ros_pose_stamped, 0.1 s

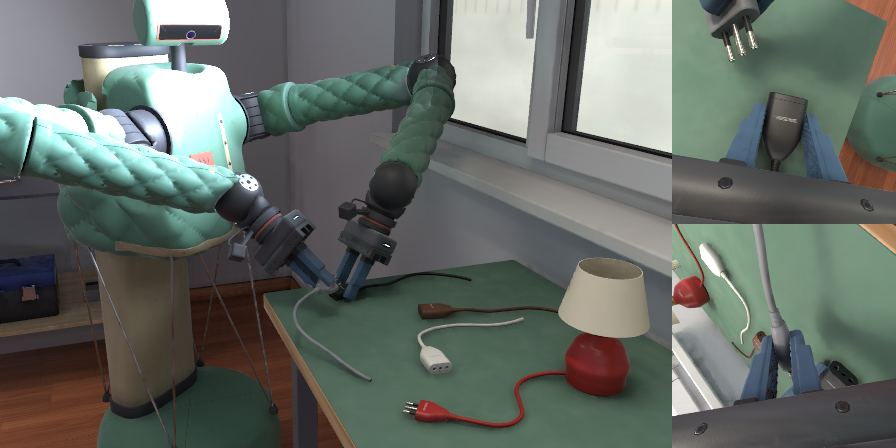R 683 -343 880, 77 10 -63, -64 2 -77, 13. L 676 -259 836, -25 -42 -87, -87 50 1, 34. Camera 1217 -1206 1306, -48 82 -30, 86 51 0
right_pose: {position: {x: 0.6827, y: -0.3432, z: 0.8805}, orientation: {x: -0.649, y: 0.629, z: -0.264, w: 0.336}}
right_gripper: {position: 0.0129}
left_pose: {position: {x: 0.6758, y: -0.2586, z: 0.8359}, orientation: {x: 0.484, y: -0.838, z: 0.123, w: 0.219}}
left_gripper: {position: 0.0342}

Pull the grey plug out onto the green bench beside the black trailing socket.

right_pose: {position: {x: 0.6742, y: -0.3392, z: 0.8506}, orientation: {x: -0.650, y: 0.629, z: -0.263, w: 0.335}}
right_gripper: {position: 0.0000}
left_pose: {position: {x: 0.6760, y: -0.2585, z: 0.8356}, orientation: {x: 0.484, y: -0.838, z: 0.123, w: 0.219}}
left_gripper: {position: 0.0003}
